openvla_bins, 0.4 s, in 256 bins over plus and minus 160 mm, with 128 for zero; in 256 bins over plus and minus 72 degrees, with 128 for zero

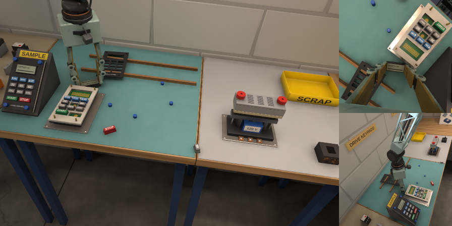R -301 -129 1009, -7 71 70, -92 23 -32, 67. Camera 669, 6 -71 -70

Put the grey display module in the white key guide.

129 111 106 130 99 100 89
